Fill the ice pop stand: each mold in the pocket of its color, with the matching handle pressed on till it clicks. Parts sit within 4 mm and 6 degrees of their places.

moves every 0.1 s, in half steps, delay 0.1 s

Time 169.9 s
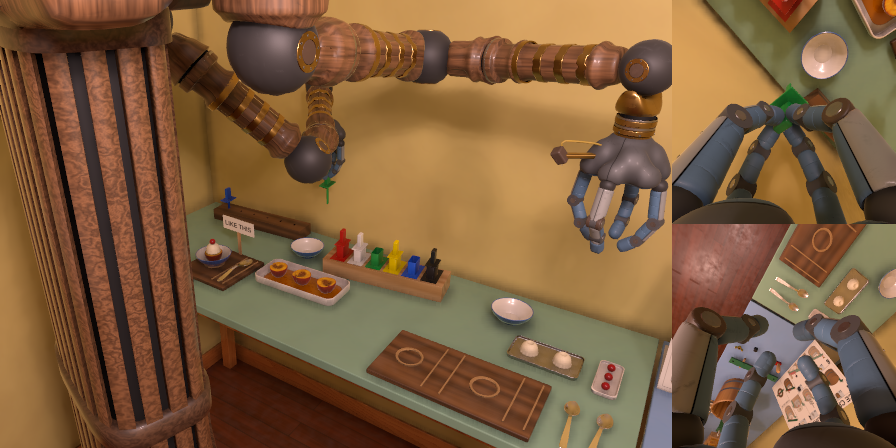C526 R621605463500600500571500570055t500463679i527500679m500537679r473500679e547542537 L501650659508599514455517412017t500516678i512499678m500480678r488499679e487602547

L568498424t500474482i466501473m499539472r537501471e508492440
L567504427t500474483i466501474r537501472e505492444
L569508426499498498500i467501475m499538473r536501473e504492446
L567516427t500475484i468500476m499537475r535501474e500494448
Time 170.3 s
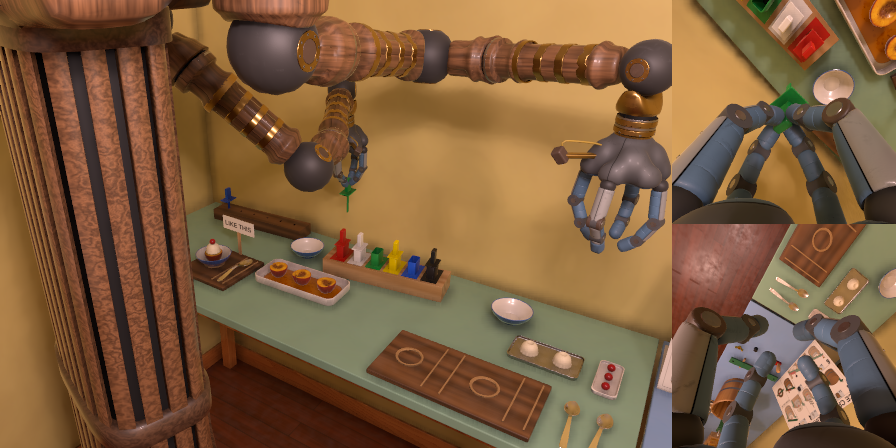C526 R621605463500600500571500570055t500463679i527500679m500537679r473500679e547542537 L517651642508599514457516411017t500517678i512499678m500480678r487499679e487601532

L565522428498498501500t500473482i466500474m499539472r537501472
L561530434t500470479i462500469m499542468r541501467
L555540440t500473482i466500474m499539472r537501472
L544544454499498498500t500470479i463500469m499543467r541501467
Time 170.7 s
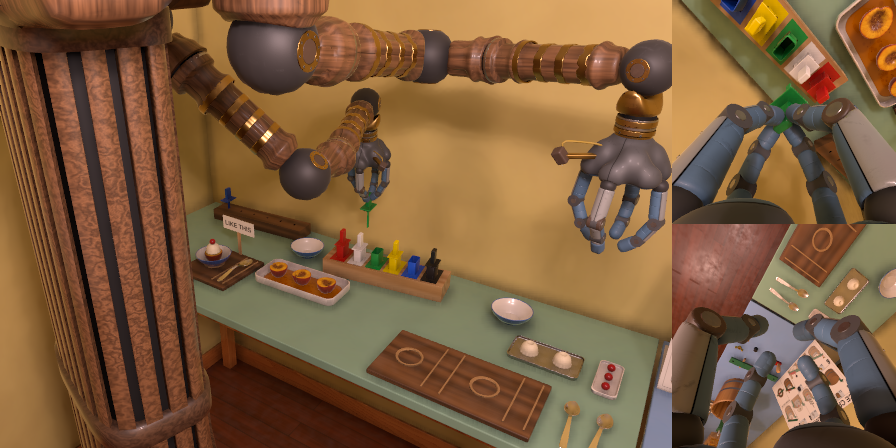C526 R621605463500600500571500570055t500463679i527500679m500537679r473500679e547542537 L531658627507599514458516411017t500517678i512499678m500480678r488499679e485601522

L527544467t500473482i467500474m499539472r537501472e494502485
L514540481t500470479i463500470m499543468r540501467e496504495
L505532491t500467476i459500465m499546463r544501462e496506502
L497520499t500468476i460500466r543501463
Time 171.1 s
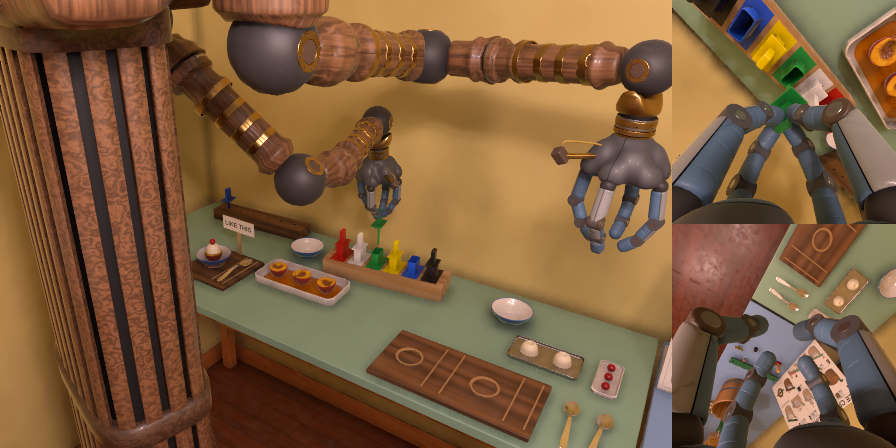C526 R621605463500600500571500570055t500463679i527500679m500537679r473500679e547542537 L536668622507599514459516410017t500517678i512499678m500480678r488499679e483603519

Lt500473481i466501474m499539471r537501471
Lt500475483i469501477m499537474r534501474
L497498499
Li469500477
